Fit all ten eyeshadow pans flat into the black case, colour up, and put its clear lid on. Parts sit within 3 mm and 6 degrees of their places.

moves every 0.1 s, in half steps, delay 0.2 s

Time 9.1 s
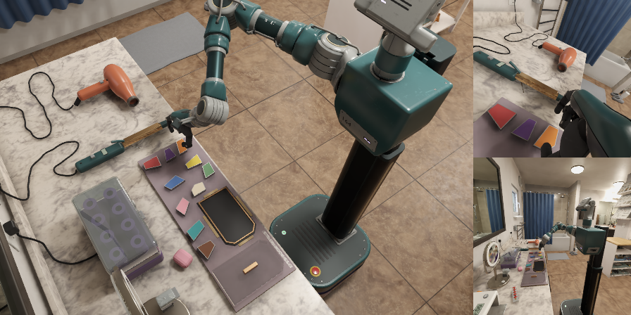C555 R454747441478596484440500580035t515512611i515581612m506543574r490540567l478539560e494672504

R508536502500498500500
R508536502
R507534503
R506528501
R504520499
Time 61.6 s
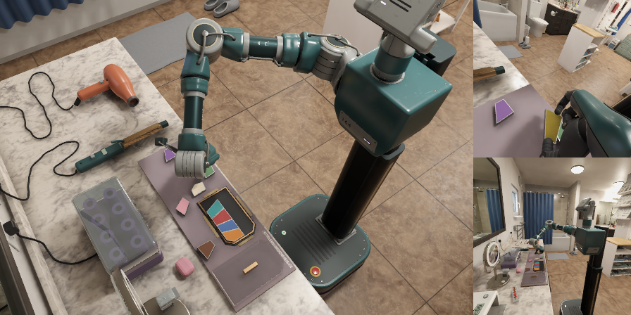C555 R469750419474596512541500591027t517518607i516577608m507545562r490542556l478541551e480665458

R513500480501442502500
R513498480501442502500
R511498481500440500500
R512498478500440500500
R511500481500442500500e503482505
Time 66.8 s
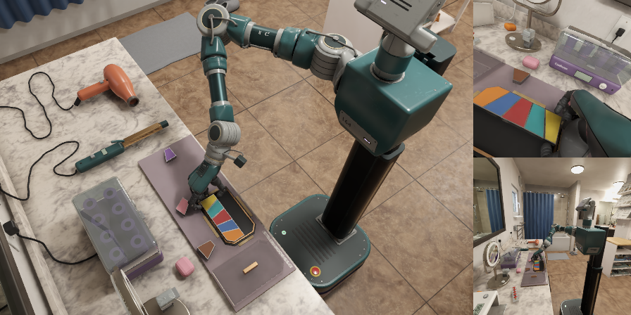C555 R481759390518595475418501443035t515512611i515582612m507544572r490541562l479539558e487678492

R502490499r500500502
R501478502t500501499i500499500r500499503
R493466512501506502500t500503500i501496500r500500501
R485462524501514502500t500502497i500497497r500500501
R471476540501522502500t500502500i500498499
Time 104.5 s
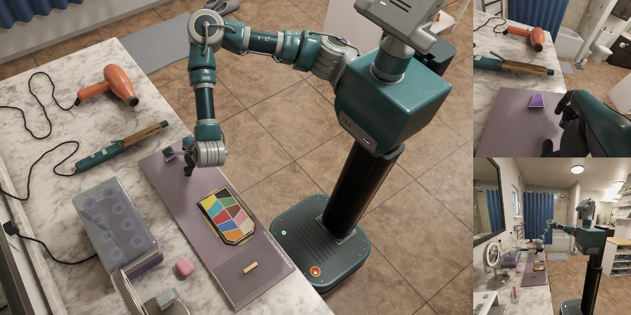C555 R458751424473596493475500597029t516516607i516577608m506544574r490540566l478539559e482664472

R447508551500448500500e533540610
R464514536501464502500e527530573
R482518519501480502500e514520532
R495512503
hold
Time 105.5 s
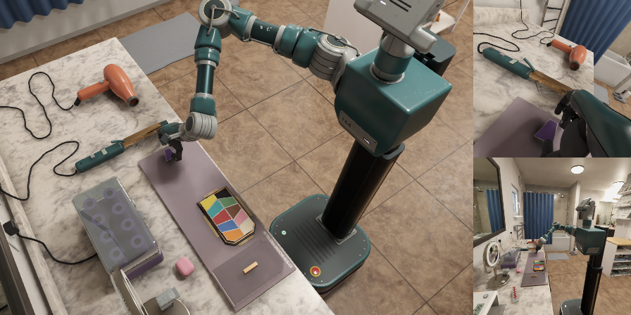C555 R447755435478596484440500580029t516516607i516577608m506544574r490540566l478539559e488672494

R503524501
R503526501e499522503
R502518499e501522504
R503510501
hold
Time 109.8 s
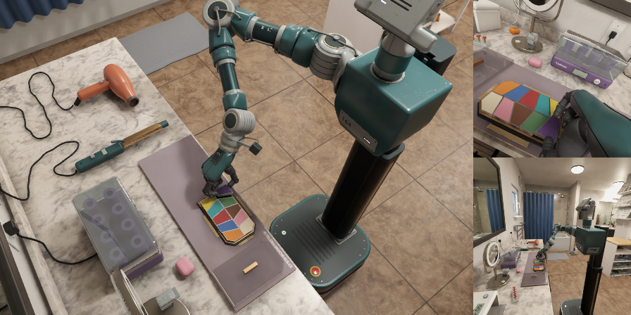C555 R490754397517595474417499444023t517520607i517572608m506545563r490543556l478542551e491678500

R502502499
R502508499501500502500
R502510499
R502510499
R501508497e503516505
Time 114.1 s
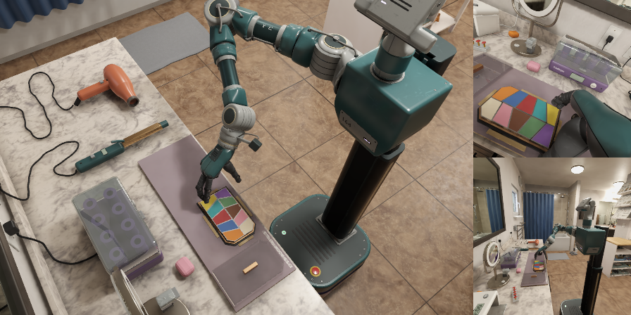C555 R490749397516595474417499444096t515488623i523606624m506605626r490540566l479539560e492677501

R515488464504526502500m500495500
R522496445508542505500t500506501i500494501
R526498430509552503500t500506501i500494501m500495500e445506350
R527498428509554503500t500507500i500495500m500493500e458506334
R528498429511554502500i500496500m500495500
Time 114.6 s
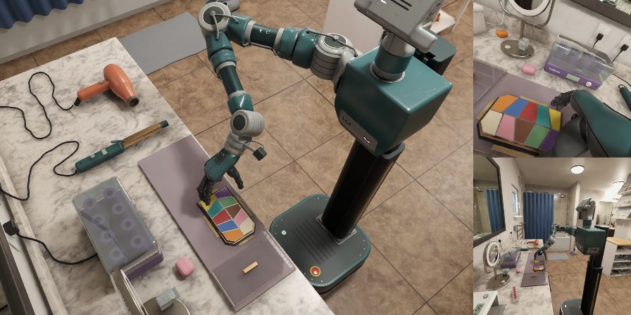C555 R492747389509596475407499464091t515494624i523599625m506601625r490540566l479539560e483678480

R529498431510554501500t500506500i500495500m500494500
R528498429512554500500t500506500m500490500
R528500429512554500500t500509500i500494500m500493500e521508353
R528500429511554498500t500505500i500490500m500490500e532488359
R525498429509554496500t500507500i500490500e540470371
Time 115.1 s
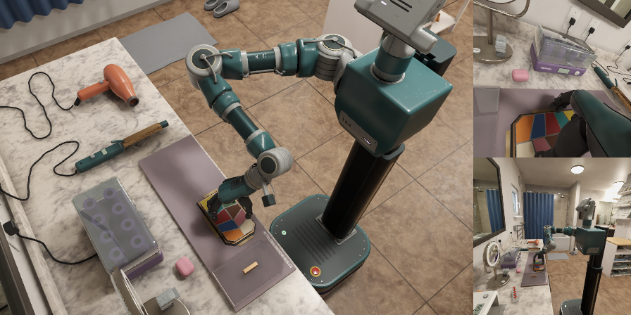C555 R497747372499598482400500507075t515502624i523592626m506592625r490540566l479539560e480681447

R523498430509554496500i500489500m500490500e548468380
R524498431511554495500t500507500i500495500
R524498431508554495500t500510500i500495500m500495500
R524500431507552493500t500511500i500494500m500493500e560508413
R522498435505548492500t500510500m500495500e557524427
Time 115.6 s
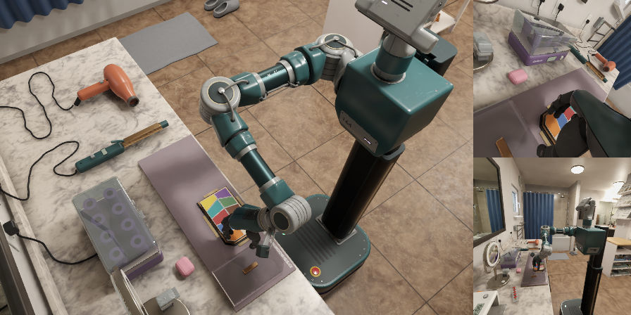C555 R503747353496600494418500557050t515513624i523578626m506578625r490540566l479539560e494679410

R519498445505542492500t500503500i500494500m500495500e553536442
R512502468504528495500t500503500i500494500m500495500
R505500482502516499500t499500500i500498500m500498500
R504500495t500506499i500497499m500497499l500500499
Rt500501500i500498500m500498500l501500500
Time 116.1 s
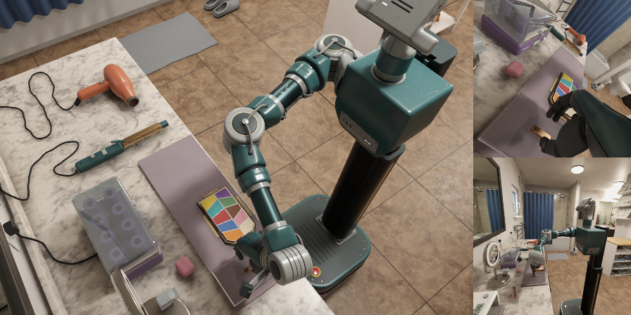C555 R508747340500600500443500582031t515523624i523569626m506570626r490540566l479539560e505683396

Rt500503499i500497499m500498499
Rt501509498i500494499m500495499r500500498l500501498
Rt500501500i500499500m500499500r499500500l500501500
Rt500504500i500498500m500498500r500500499l500500499
Rt499495502i500503501m500502501r500500501l500500501
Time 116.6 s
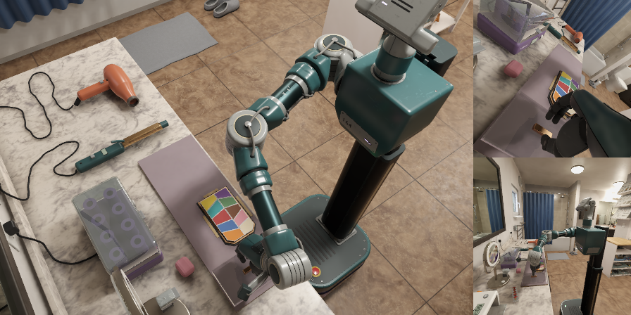C555 R508747339500600500445500583023t515528623i523565625m506567624r490540565l479539559e505684396

R501500502r500500501
Rl500500501
Rt500499500
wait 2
R501508502
R503518501
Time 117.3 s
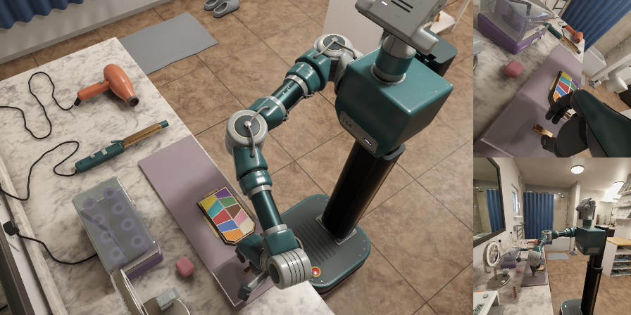C555 R508747339500600500445500583025t515527625i523567626m506567625r490540566l478539560e505684396

R503522501
R503520501
R503516501
R503514501
hold
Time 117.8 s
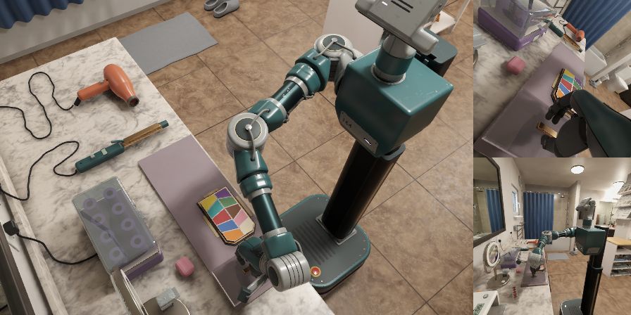C555 R508752339500600500445500583025t515527625i523567626m506567625r490540566l478539560e506686396

hold
hold
Rt500506500i500494500m500495500
hold
Ri500494500m500495500
Rt500505500i500494500m500495500
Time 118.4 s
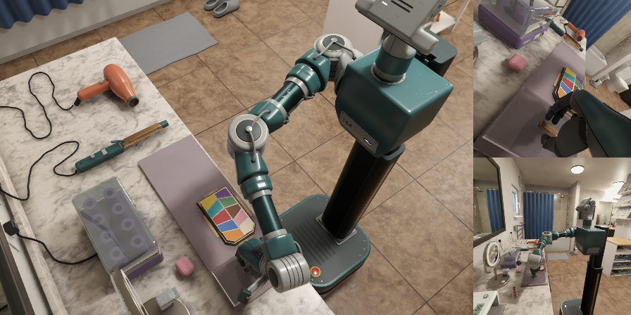C555 R508753339500600500444501583017t515531625i523563626m506564625r490540566l478539560e506687396

Rt500505500i500494500m500495500
Rt500505500i500494500m500495500
Rt500500499i500499500m500495500
Rt500506498i499495498m500498499
Rt501513496i499492497m500496497r500500498l500500498
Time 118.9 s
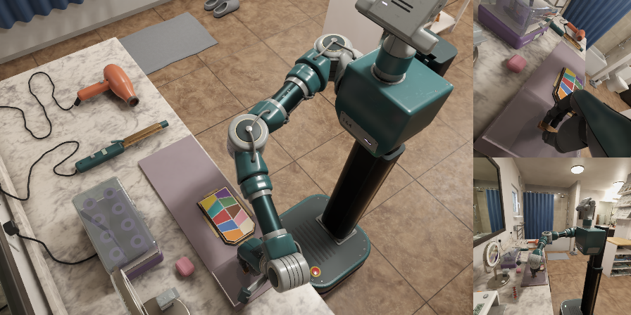C555 R508753339500600500445500583009t515534625i524558627m506558626r490540566l478539560e506687396

Rt502521493i498490496m499494496r500500497l501500497
Rt502522492i498490496m499492496
Ri498489496r500500497l501501497
Rt502520493i498489496r500500497
Rl500500498
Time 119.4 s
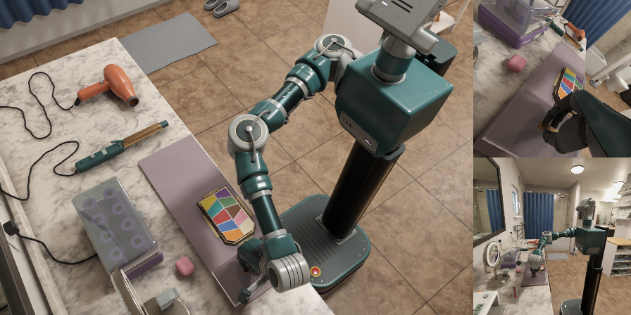C555 R508753339500600500445500583007t515535624i524557626m506557625r490540563l479540556e506687396

Rr500500497l500500498
R503494501
R503484501t503520493r500501497l500501498
R502474503500502500500
R500466507500504500500
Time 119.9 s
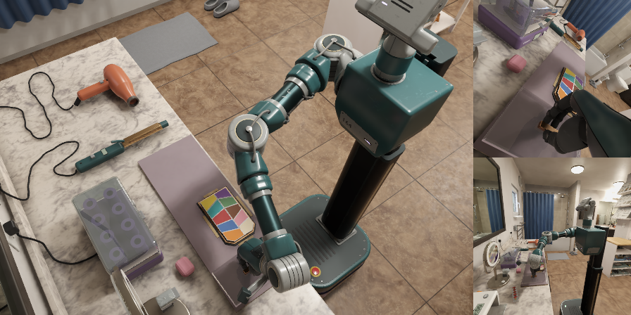C555 R508752339500600500445500583007t514535624i524557626m506558625r490540559l478540553e506686396

R495468518500518500500r500501498l500501498
R489476534500538500500
R484486549499552498500
R483494554499556498500r499502499
R481496555500558500500e468488535
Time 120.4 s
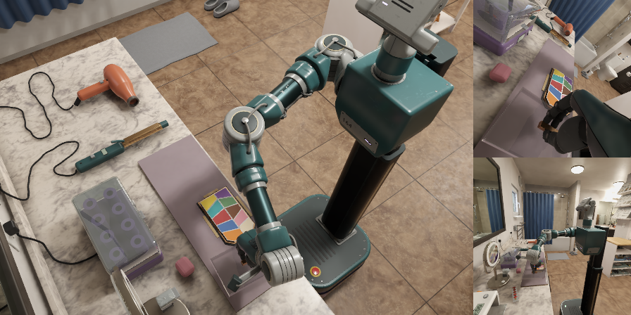C555 R506746345500600499465501594007t515535625i524557626m506558625r490542556l478542551e502681400

R483498554502558499500
R485498553502558499500e470468539
R483500554502558499500
R482498553500558500500
R483502554501558497500
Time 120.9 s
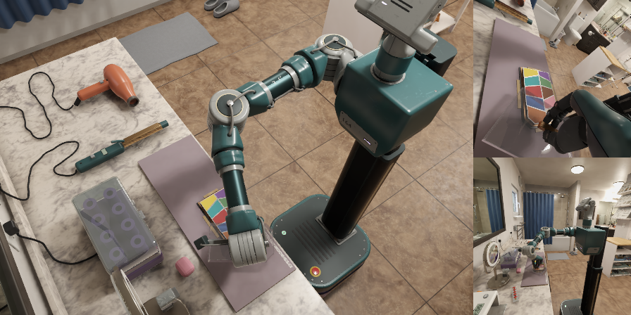C555 R501745358500600499511501599007t515535625i524557626m506558625r490543556l478542551e495679408

R482498553500558500500
R483498551500558500500
R483500551500556500500
R483502551502556499500
R486506545502550499500
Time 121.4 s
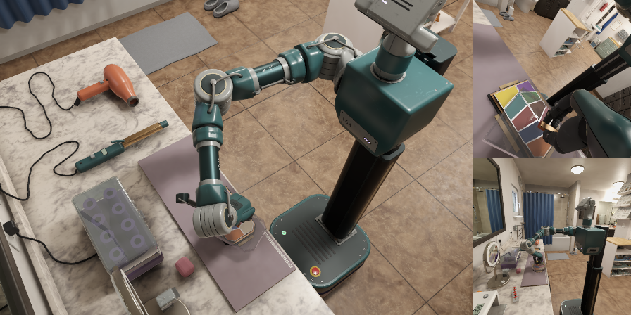C555 R496746373500600499563500577007t515535624i524557626m506558625r490543556l478542551e484678429

R491510534499538498500
R496510519499522498500
R500504507500510500500
R503500501
hold
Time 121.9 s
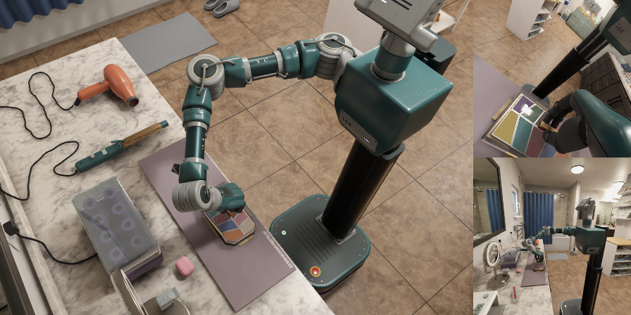C555 R493748380501600499583500556007t515535624i524557626m506558625r490543556l478542551e481680441

hold
R502502499503504501500
R502508499504508499500
R503510498503506501500
R504510499
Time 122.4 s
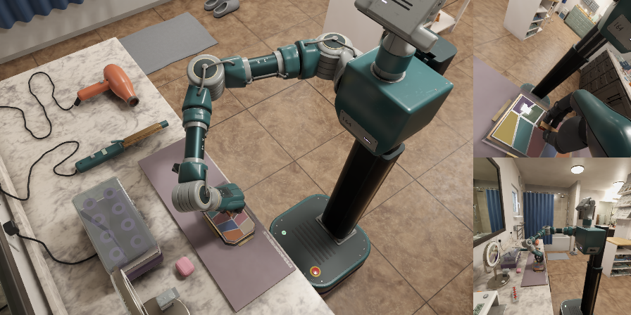C555 R493748380501600501584499554007t515535624i524557626m506558625r490543556l478542551e481680441

R504508499t504520493i497488496
R503508501
R502506499
R504506499
R504506499
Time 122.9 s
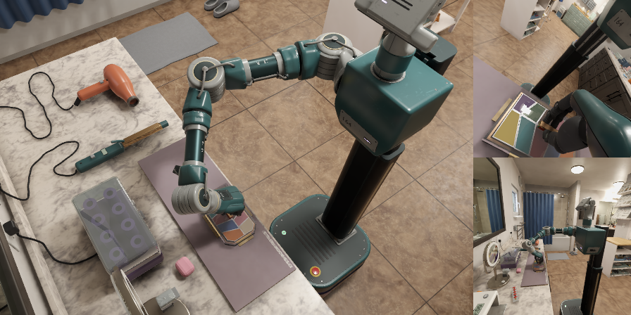C555 R493751380501600501585499552007t515535625i524557626m506558625r490543556l478542551e481682440

R503506501
R502504499
hold
hold
R502500499
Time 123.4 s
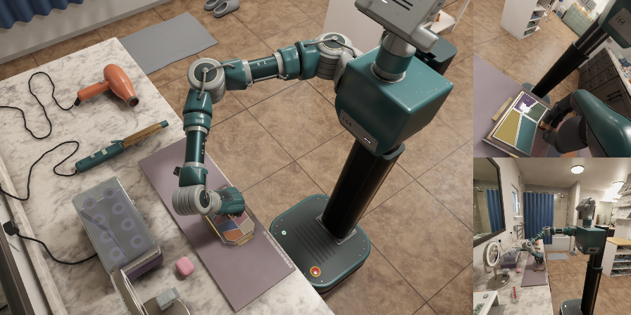C555 R493752380501600501585499553007t515535625i524557626m506558625r490543556l478542551e481683440

Rt502515495i498491496m500494497
Rt501505499i499497499m500498499
Rt500499500i500501500m500501500
Rt500499500i500501500m500501500
Rt500498500i500502500m500502500
Rt500498500i500502500m500502500
Rt500495500i500507500m500506500r500499501l500499501
Rt501492500i500509499m500508500r500499502
Rt501491499m500506500r500498506l501498505
Rt501493499i500503499r500499504l501499503
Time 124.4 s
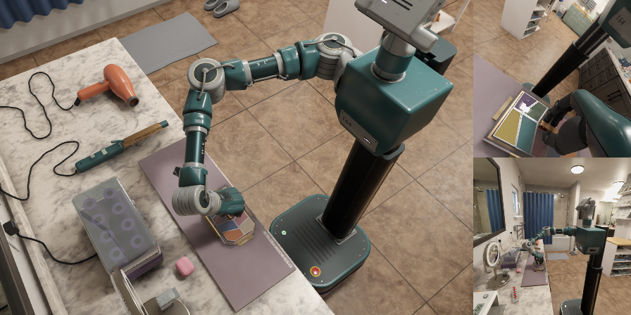C555 R493752380501600501585499552017t515531625i524563626m506563625r490542556l478541551e481683440

Rt500498500r501497504l501499506
Rt500502500r500499505
R503496501l501499504
R503488501r500501503l500500502
R503474501
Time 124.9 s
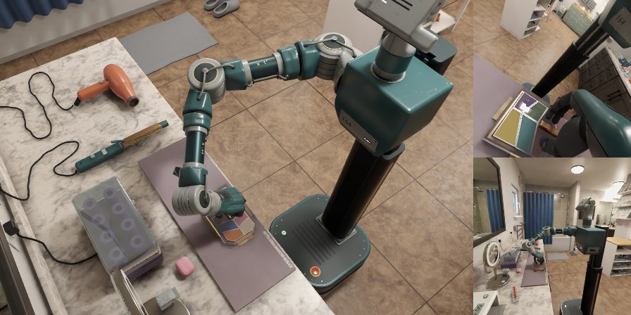C555 R493752380501600501585499552028t515524624i524568625m506568625r490539563l479539557e481683440

R502456503501500502500r500500501
R498444511502498506500t499499500i500501500m500501500
R484444530504492517500
R469450551503488527500t500498500i500502500m500502500
R460460567503484534500i500501500m500501500
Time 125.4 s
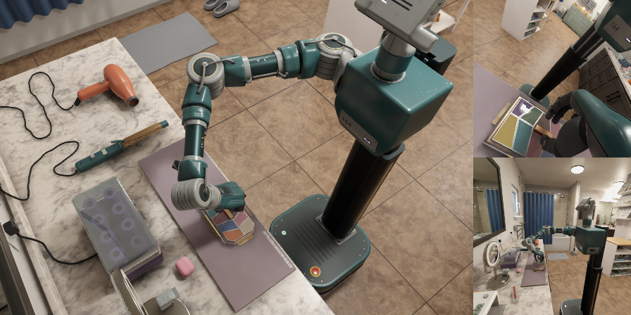C555 R492743382498600502585501553027t515526624i524568625m506568625r490540566l478539559e481676443

R454466573505482537500t500498500i500502500m500502500
R454470576506478539500m500501500
R453470574505478540500t500498500i500502500m500502500e504454562
R454470576502476539500e509452568
R454470576501474538500t500498500i500502500m500502500
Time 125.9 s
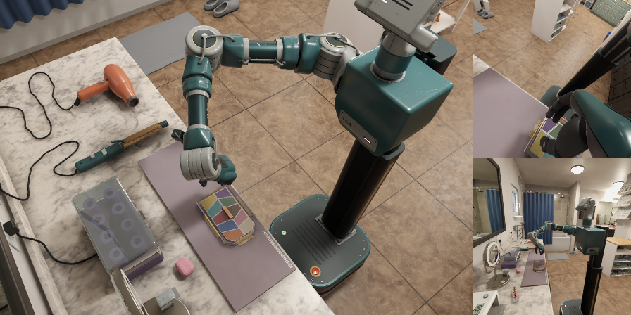C555 R479733400467594502570524567032t515523624i524570625m506570625r490540566l478539559e480665459

R453472578501474538500
R453472578499474539500t500498500i500502500m500502500
R453472578499472539500
R454472576500470536500t500498500m500502500
R459476565499474532500i500501500m500501500
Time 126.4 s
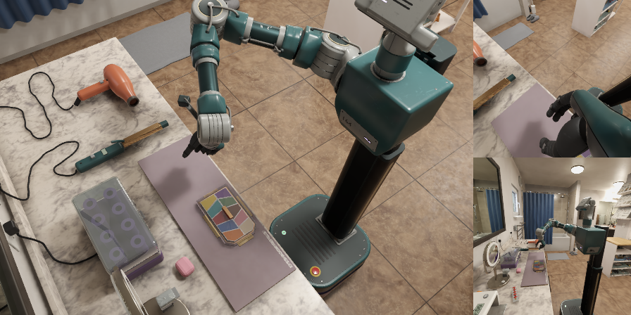C555 R467726418440580491545542579036t515521624i524573625m506573625r490540566l478539560e483660477

R469480551499480524500
R482488531498486516500
R491494515498492508500
R499496506501498504500
R501498502
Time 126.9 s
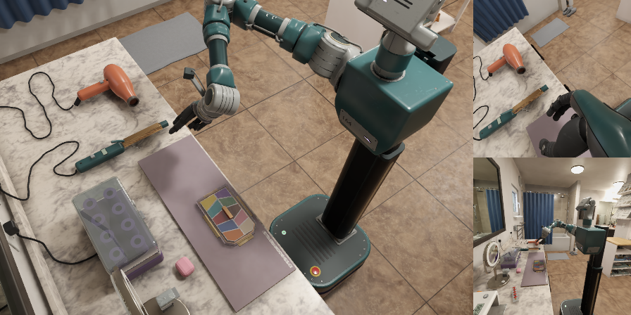C555 R456720432426563476516551584039t515520624i524574625m506574625r490540566l478539560e491662498

hold
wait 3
R504498499
R506498498
hold
hold
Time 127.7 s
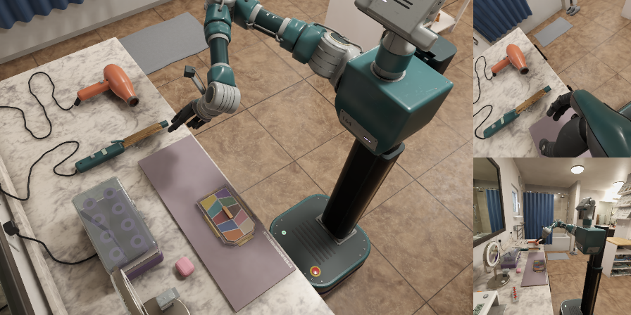C555 R456720433425562475514551585040t515520624i524574625m506574625r490540566l478539560e492663499

hold
hold
hold
hold
hold
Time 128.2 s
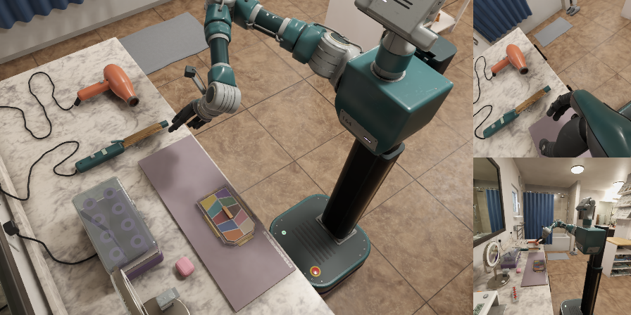C555 R456720433425562475514551585040t515520624i524574625m506574625r490540566l478539559e492663499

hold
hold
hold
hold
hold
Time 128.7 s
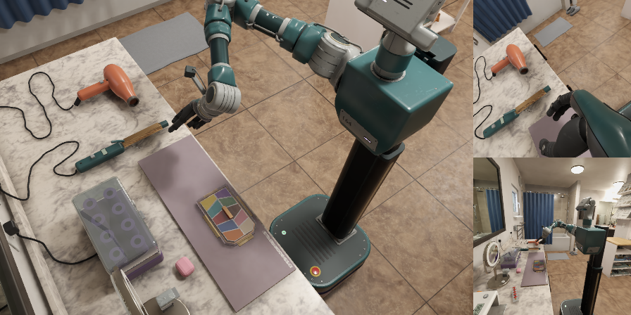C555 R456720433425562475514551585040t515520624i524574625m506574625r490540566l478539559e492663499

done
